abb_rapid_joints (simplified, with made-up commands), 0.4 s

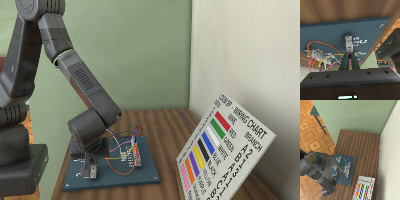R joints 39 43 93 33 76 -146, 371 -175 65, 1 67 -74, -100 1 0, 7. Torso joints 398. Base. Camera 428 -1018 479, 15 96 -25, 99 -16 -1
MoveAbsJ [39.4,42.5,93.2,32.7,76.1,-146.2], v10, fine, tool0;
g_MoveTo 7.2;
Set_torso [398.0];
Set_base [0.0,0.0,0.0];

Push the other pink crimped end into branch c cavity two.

MoveAbsJ [39.2,43.7,93.4,32.6,74.9,-146.5], v20, fine, tool0;
g_MoveTo 19.3;
Set_base [-0.1,0.2,0.0];
